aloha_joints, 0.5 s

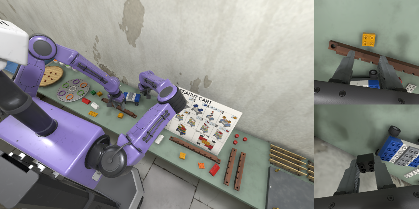R joints 109 22 52 86 -58 -50 21, 595 -62 108, 24 24 -94, -72 70 0, 31. L joints 136 -5 32 109 -23 -39 67, 420 41 96, 1 0 -100, -2 100 0, 46. Torso joints 761. Base. Camera -17 -437 896, 55 26 -79, 42 -91 0
[2.378, -0.092, 0.553, 1.908, -0.407, -0.687, 1.171, 0.49, 1.897, 0.386, 0.912, 1.493, -1.018, -0.872, 0.375, 0.33, 0.761, 0.000, 0.000, 0.000]

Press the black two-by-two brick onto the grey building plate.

[2.425, -0.127, 0.551, 1.970, -0.371, -0.633, 1.272, 0.49, 1.633, 0.219, 1.248, 1.181, -0.747, -1.272, -0.586, 0.22, 0.761, 0.000, 0.000, 0.000]
